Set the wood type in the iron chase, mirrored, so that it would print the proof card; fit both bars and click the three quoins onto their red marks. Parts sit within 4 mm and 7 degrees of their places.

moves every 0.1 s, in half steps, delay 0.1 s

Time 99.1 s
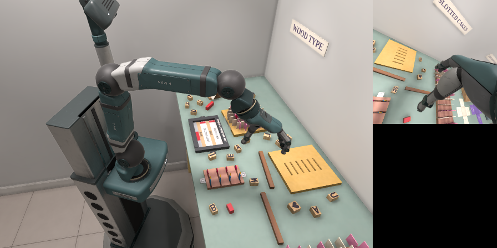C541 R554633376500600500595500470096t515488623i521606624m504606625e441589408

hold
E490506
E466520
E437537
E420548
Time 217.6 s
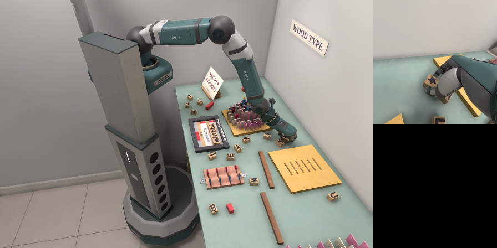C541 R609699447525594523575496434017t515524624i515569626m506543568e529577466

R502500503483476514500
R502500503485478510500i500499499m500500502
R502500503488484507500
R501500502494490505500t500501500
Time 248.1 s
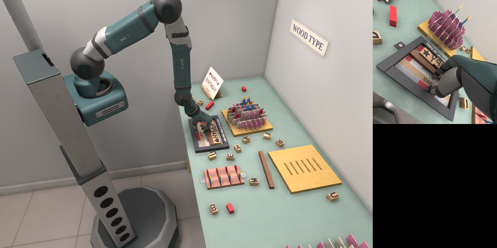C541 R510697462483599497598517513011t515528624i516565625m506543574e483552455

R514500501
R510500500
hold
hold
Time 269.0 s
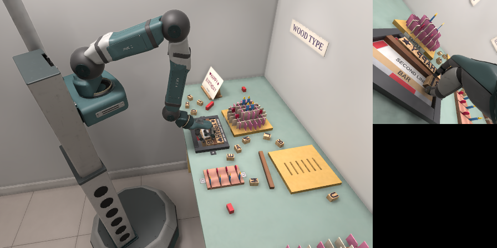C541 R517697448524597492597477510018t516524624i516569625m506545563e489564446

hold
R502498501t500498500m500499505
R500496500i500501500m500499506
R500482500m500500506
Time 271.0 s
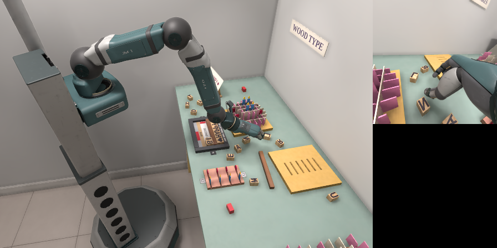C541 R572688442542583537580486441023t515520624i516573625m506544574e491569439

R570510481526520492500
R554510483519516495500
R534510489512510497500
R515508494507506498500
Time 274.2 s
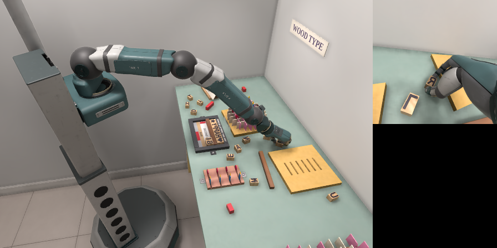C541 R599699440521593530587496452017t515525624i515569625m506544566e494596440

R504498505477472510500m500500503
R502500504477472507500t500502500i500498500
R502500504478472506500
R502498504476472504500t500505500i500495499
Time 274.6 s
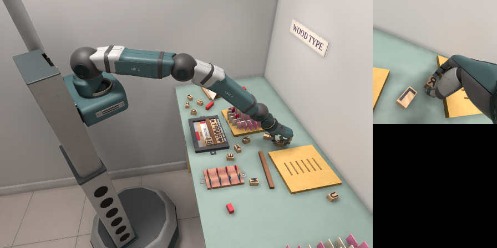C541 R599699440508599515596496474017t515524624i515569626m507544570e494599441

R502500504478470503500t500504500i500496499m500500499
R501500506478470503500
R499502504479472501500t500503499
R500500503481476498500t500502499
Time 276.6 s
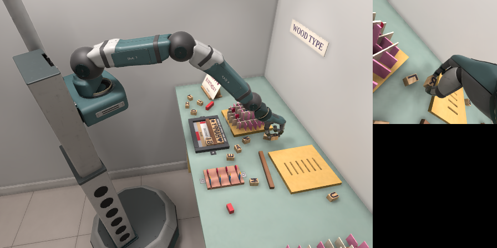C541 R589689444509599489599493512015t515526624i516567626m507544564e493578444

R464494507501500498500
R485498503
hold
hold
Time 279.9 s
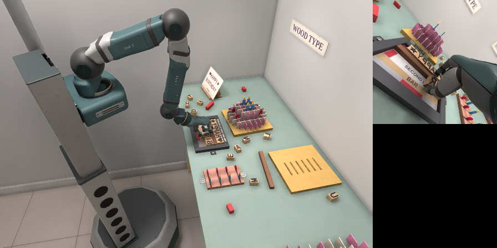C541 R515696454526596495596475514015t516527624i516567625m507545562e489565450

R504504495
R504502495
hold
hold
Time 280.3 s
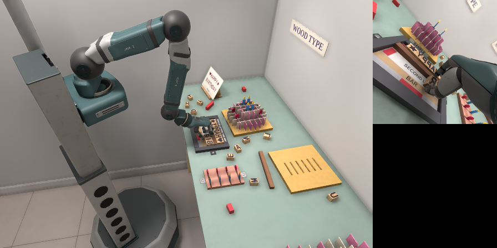C541 R516697454526596495596475513015t517526624i515567625m507545562e490566449

Rt500514497i502487497
R503500500t500505499i501496499
Rt500499500i500501500
R503500500t500497500i500503500
R503500500t501496500i500505500
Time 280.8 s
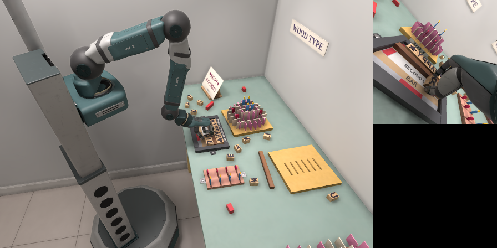C541 R516697454526596495596475513017t517525624i515568625m507545562e490566449

R503498500t500497500
Rm500499502
R502494501t499499500m500499506
R502484504t498499500
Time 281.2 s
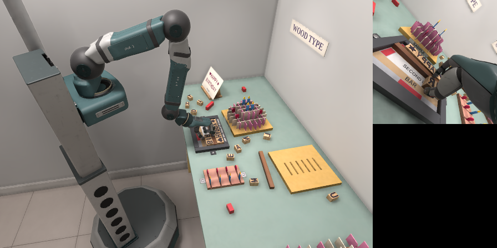C541 R517697454526596495596475513023t517521624i515573625m507545563e490565449

R503472512502498501500m500500506
R504470544505492504500m500500506
R507476579508486506500i500501500
R506486603508484509500m499500503
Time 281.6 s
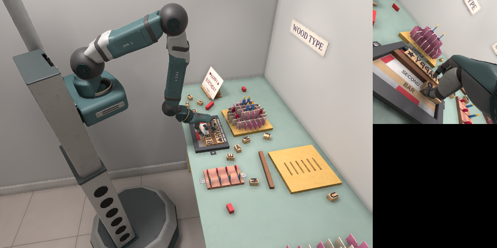C541 R517692458525597497596476515023t516520624i515573625m507544571e487560452

R502494611510482510500t499504500i500496500
R496498613510482510500t500505499i501495499
R490500614510484510500t500503500i500496500m500500501
R482500615509484512500t500505499i500495499m501500500
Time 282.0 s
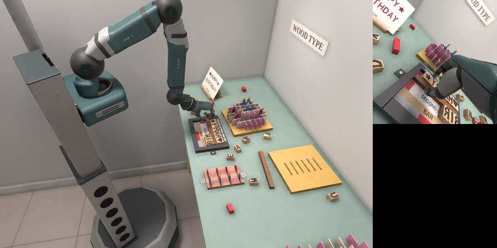C541 R518690480518598506595481526019t515523624i515571625m506544573e483556466

R477500614507484511500t500500501i500500501m500500501
R470500611507484511500t500505499i500495499m500500499
R465500610507484511500t500498501i500501501m500500501
R459498608506484512500t500498500
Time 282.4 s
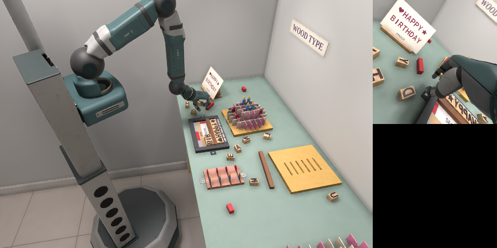C541 R513690504509599513592487536015t515526624i515568625m506544574e477555480

R453498606504484511500m500500501
R450500600504484511500i500501500
R449500592503486510500
R460500570501490508500
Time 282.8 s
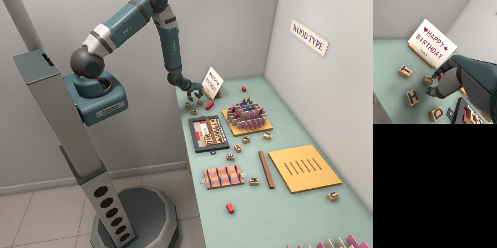C541 R504690526500599516588493546017t515524624i515569626m506544574e469554492

R473500545501494506500
R486500522
hold
hold
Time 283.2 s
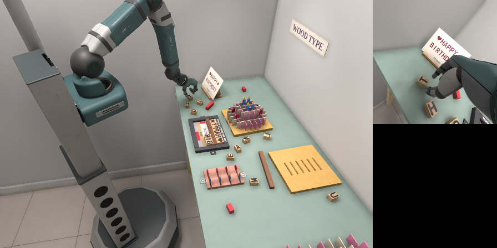C541 R497690536494598516586496551018t515524624i515570626m506544574e464554497

hold
R497500500500500500500
hold
hold
hold
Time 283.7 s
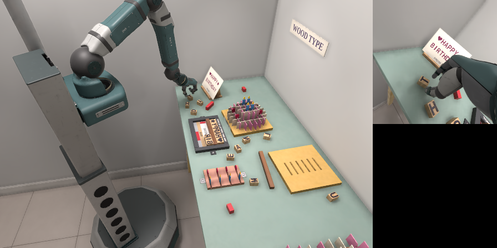C541 R497690536494598517586496551018t515524624i515570626m506544574e464554498

R500504510504504501500
R500512520509508505500
R501526521509508505500
R502536517506506502500t500504501i500494500
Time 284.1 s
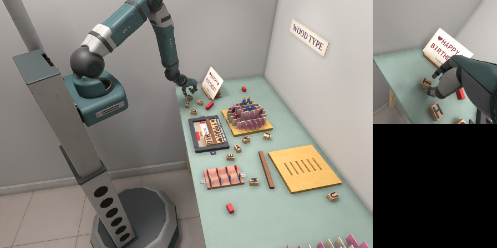C541 R497692539493598521588496548018t515524624i515570626m506544574e464556499

R501532508
R500520503t500505500
R500510500t500506498i500494498m500500499
Rt500502500i499500500m499500500
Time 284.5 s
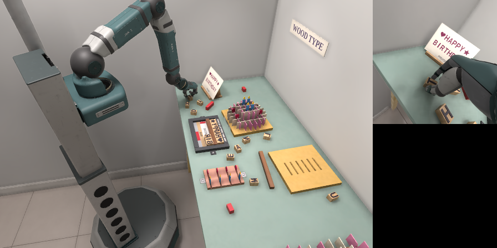C541 R497698541492597523589496546010t515529625i516564626m506544574e466562501

Rm499500500
Ri500501500m500500501
Rt500501500
hold
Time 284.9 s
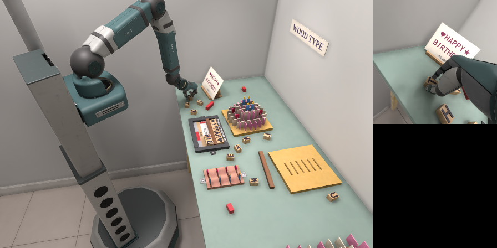C541 R497698541493597523589496546010t515529625i515564625m506544575e466562501

Rt500501499
Rm500500499
hold
R502500501i500499500
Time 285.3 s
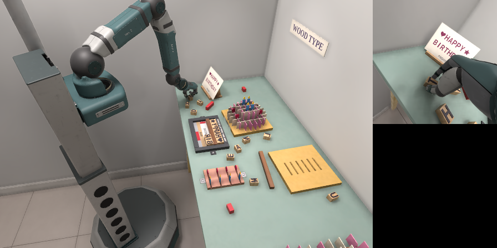C541 R497698541493597523589496546010t515530624i515564625m506544575e466562501

hold
hold
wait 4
R501502498502502501500
R500504497505506504500t499501500
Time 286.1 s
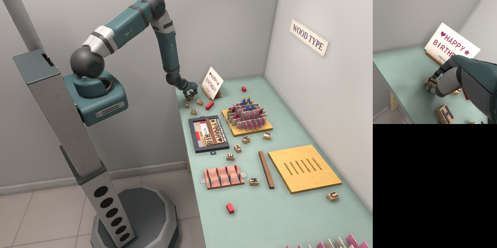C541 R497698541493597523589496546010t515529624i515564625m506544574e466563501

R500502497509512505500
R500502497515518507500
R501502496521524509500
R501504496525526510500t500501500
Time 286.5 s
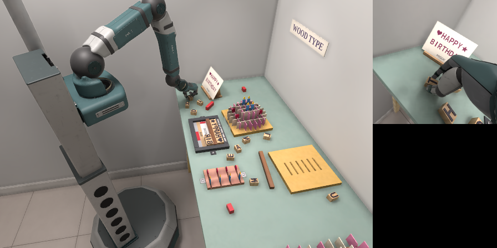C541 R497699541492595530592496538010t514530624i515564625m506544574e467564501

R499504494527526508500
R498504493528524507500t501501500
R499504494529524505500i500499500
R501502496525520504500
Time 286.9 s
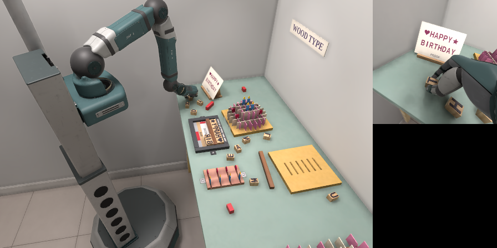C541 R497699541493588547598497521010t514530624i515564625m506544574e468568502

R501502496520514503500
R500502497512508501500i499498500
hold
hold
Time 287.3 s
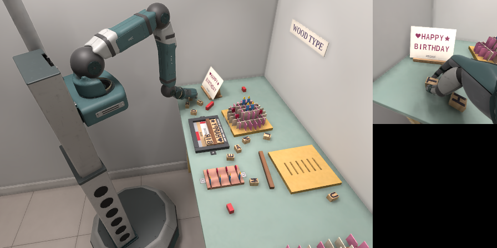C541 R497699540498579562600497508010t515530624i515564626m506544574e469573502

Ri500499499
Rt500497500i499503499
Rt500496500i499504499
Rt500496500
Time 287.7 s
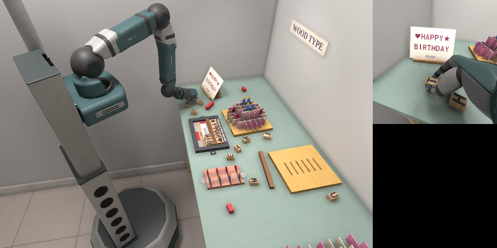C541 R497699540498579562600497508010t515529625i515564625m506544574e470573502

Rt500498500i500502500
R500498500
R500486500
R500472500498498499500
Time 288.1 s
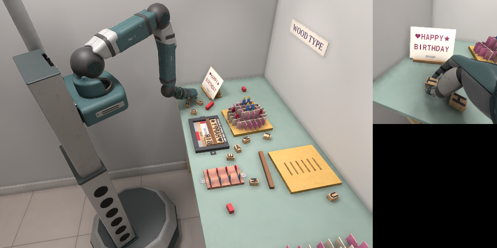C541 R497699540498579562600497508015t515525624i515567625m506544574e469573502

R499468502495492494500
R499470502489486489500
R498472503479476478500
R498472506471466469500t500494500i500507500
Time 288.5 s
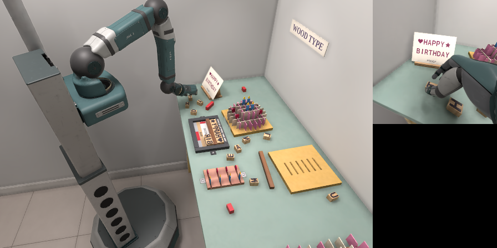C541 R497693540498581558599493513015t515525624i515567625m506544574e468566501

R498478506466462466500t500493500i500508500
R495484506466460466500
R495488506467460464500
R495492506467460464500
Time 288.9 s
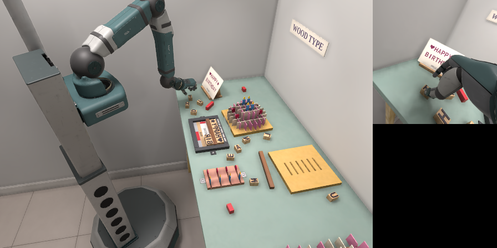C541 R497689541506592538588476542025t515520624i515574625m506544574e465560501

R495494506467460464500
R495496506467462464500
R494496505467462464500
R494498505468462463500
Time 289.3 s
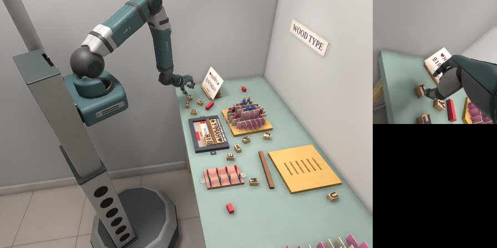C541 R497687541524595519563470572026t515519624i515575625m506544574e463558502

R493500502468460463500
R493502502468462463500
R493502502468462463500
R493504502468462463500
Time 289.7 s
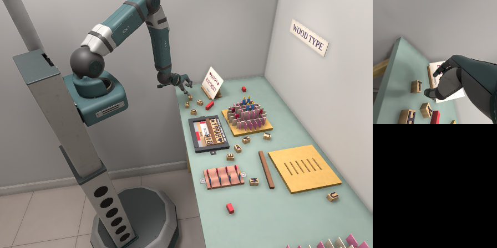C541 R497687541546589507532476592026t515519624i515575625m506544574e461558503

R494506501471466465500
R494510501478472470500
R497516500483480479500
R500518500490488487500
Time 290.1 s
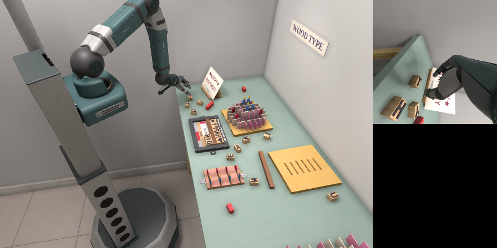C541 R496688541566575504503492600026t515519624i515575625m506544574e460560506

R500512500495494494500
hold
hold
R498508499
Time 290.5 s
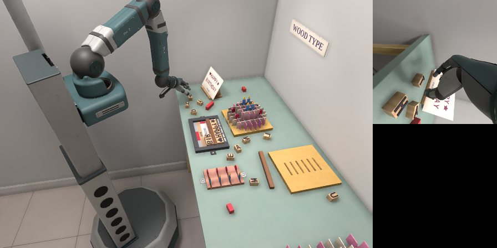C541 R496690541570571504497497600026t515519624i515575625m506544574e460563507

R501520498
R501530498
R501534498t500505500i500496500
R500528500
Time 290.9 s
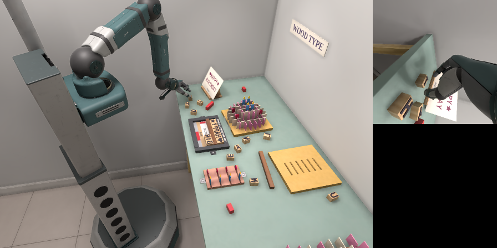C541 R496694541570571504497497600026t515519624i515575625m506544574e461566508

R500516500i500496500
R500506500i500499500
R500502500t501508498i501493499m500500499
R500502500t500503499i500498500m500500501
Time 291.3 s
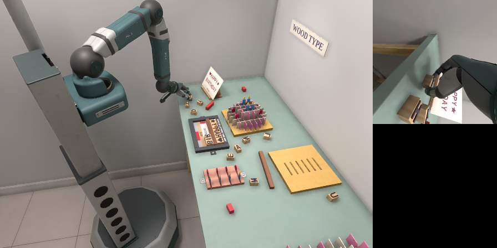C541 R496698541570571504497497600019t515523624i515571625m506544574e462570508

R500504500499500502500t501509498i501492498m500500498
R500502500499504507500t501514497i502485497m500500497
R502500501502508514500t502516496i502484496
R503498500501514521500t502516496i502484496m500500497
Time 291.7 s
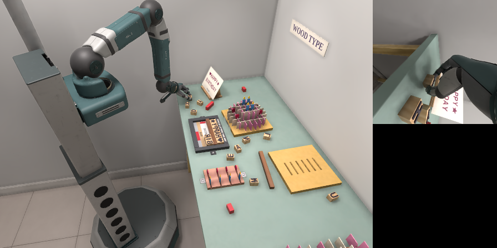C541 R496699541569572504497497600015t515527624i516569625m506544573e462570508

R504498501502518527500t502513497i501488497m500500497
R504498501502520530500t502509498i501491498m500500497
R506498502503522528500t501506499i500494499m500500497
R506498502505524526500t501504499i500496499m500500497
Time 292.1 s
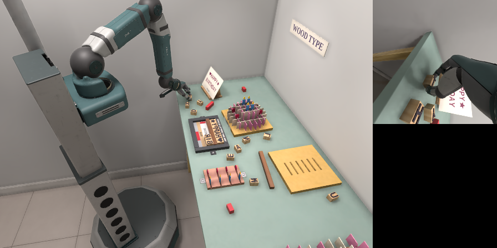C541 R496699541554584497511497599014t515527624i516569625m506544568e462566507

R504498501506524525500t501503500i500497500
R504498501506526525500t501502500i500498500
R504498501509526525500t500501500i500498500m500500502
R504498501508526522500i500499500m500500503
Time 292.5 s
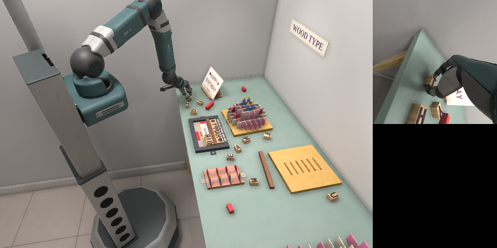C541 R497699541536593492529496595016t515526624i515570625m506544565e462563505

R506500499510526520500m500500503
R506500499510528520500t500501500m500500503
R504500498512528520500
R504500498514528518500m500500502
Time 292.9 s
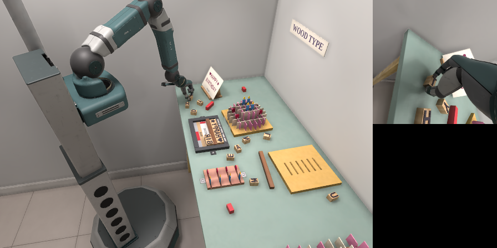C541 R497699541519598494549496587017t515525624i515570626m506543569e463562504

R504500498512528517500t500501500m500500502
R504500498511524516500i500499500
R501500498509518512500
R501500498506510505500
